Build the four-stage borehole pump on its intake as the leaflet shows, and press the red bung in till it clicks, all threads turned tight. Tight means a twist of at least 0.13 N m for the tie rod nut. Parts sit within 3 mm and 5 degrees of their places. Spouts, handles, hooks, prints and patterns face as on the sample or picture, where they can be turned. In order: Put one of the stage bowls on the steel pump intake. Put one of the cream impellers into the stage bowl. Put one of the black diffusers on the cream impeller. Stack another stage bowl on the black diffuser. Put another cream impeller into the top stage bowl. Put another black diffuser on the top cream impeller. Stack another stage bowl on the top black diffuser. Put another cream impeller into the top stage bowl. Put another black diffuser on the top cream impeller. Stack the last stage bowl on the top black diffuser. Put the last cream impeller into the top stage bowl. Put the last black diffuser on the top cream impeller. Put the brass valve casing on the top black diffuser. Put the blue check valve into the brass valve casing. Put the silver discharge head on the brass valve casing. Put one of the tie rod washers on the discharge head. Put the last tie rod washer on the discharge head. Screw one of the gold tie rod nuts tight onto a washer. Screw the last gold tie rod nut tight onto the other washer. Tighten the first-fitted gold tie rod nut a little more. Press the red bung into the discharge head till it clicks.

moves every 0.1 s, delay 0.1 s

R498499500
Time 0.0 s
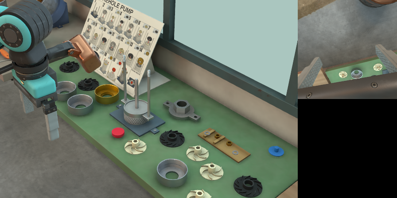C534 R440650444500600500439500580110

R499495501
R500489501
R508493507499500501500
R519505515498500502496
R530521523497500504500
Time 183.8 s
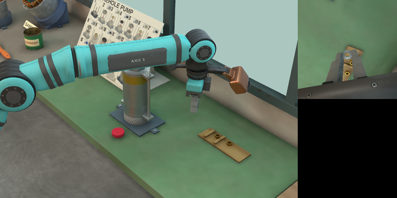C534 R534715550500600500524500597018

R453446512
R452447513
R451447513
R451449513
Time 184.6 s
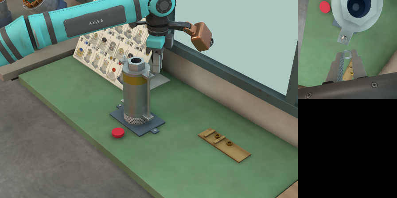C534 R503682558500600500524500597018

R490506503
hold
hold
hold
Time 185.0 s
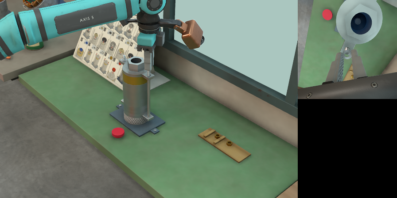C534 R498683559500600500524500597018

hold
R498500500
R499502500
R500503500
R500504499
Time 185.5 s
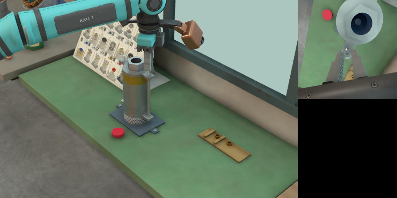C534 R498683559500600500524500597018

R500505499
R499505500
R499505500
R498505500
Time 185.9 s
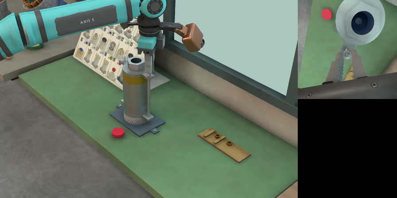C534 R498685559500600500524500597018

R498505500
R498505500
R499505500
R499504500
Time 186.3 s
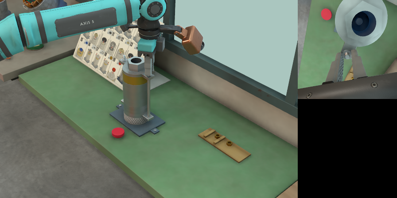C534 R498687559500600500524500597018

R499503500
hold
hold
hold
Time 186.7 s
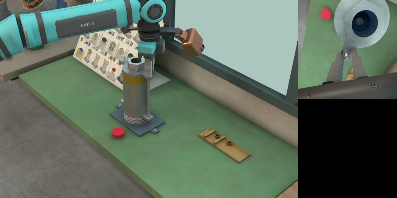C534 R498689559500600500524500597018

R498499501500500499510
R498499501500500499508
hold
hold
